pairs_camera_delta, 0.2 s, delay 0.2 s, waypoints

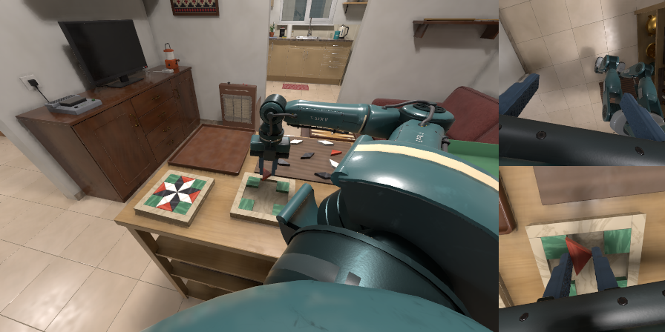R 59 16 587, -1 76 65, 99 8 -7, 28. L -436 226 -129, 0 76 64, 64 -49 59, 110. Base. Head -50 40. Camera 469, 0 -77 -64

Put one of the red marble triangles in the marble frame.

R: position x=-59 y=+30 z=-17 rotation rx=-0.4 ry=+5.0 rz=+4.5 grip=-10 | L: position x=+0 y=+1 z=+1 | base forward=-1 left=+0 turn_left=+0.0 | head pan=+0.2 tilt=+0.0
